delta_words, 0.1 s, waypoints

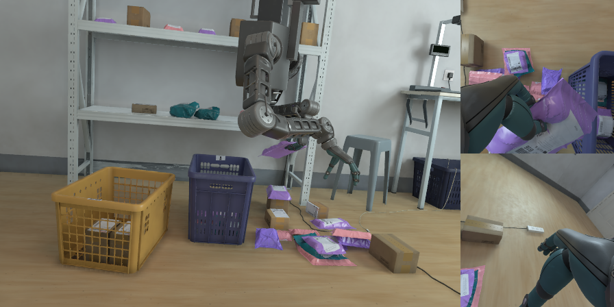R 476 329 1384, 0 100 0, 92 0 -38, 96, tips 15 -12 123, 21 106 124, 4 106 125, -13 107 122. L 311 274 1743, -57 67 47, -39 -72 57, 1, tips 16 -32 124, 21 -50 125, 5 -46 125, -13 -50 123. Base. Camera 737, 2 19 98, 100 -9 0

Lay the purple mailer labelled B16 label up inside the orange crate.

R away 1t500500500i500500500 L right 0 tipaway 0 close 1t504460480i497524487m500511493r501502499 B486493488
